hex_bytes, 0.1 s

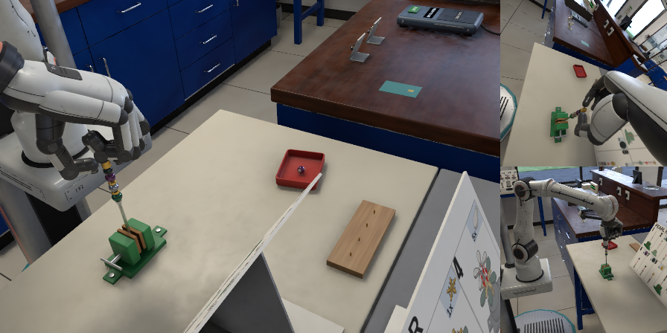R -236 392 519, 0 100 -2, 88 1 47, 6, tips 24 47 155, 26 87 157, 9 62 105, -14 57 94, -30 56 85. Camera 579, -5 61 79, 100 8 0

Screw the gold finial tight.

7FE8048047FA80463FFFF8008208008007E1801800800800800800800800800800
